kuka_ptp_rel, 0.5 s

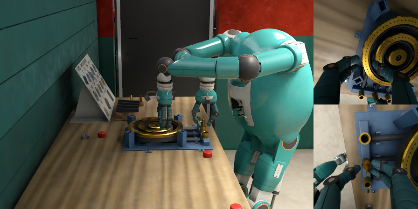R joints 90 12 -71 88 78 -93 113, 366 121 70, 4 -1 -100, 94 -34 4, 25, tips 0 -21 146, 12 21 147, -12 20 147. L joints 89 46 -73 71 -87 84 -52, 571 162 102, 2 -8 -100, -9 -99 8, 29, tips 0 24 146, 12 -23 147, -12 -23 146. Torso joints 481. Base. Camera 1129 1587 628, -34 -90 -28, -94 35 0

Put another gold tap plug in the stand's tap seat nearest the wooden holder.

R: PTP_REL {A1 2.18, A2 4.86, A3 4.57, A4 4.87, A5 3.80, A6 -4.53, A7 3.15}
R: GRIP(25.8)
R: SET_thumb({thumb_x 0.0, thumb_y -1.1, thumb_z 0.1})
R: SET_index({index_x 0.0, index_y 1.3, index_z 0.1})
R: SET_middle({middle_x 0.0, middle_y 1.1, middle_z -0.7})
L: PTP_REL {A1 0.02, A2 -0.07, A3 -0.01, A4 -0.06, A5 -0.01, A6 0.02, A7 0.01}
L: GRIP(29.6)
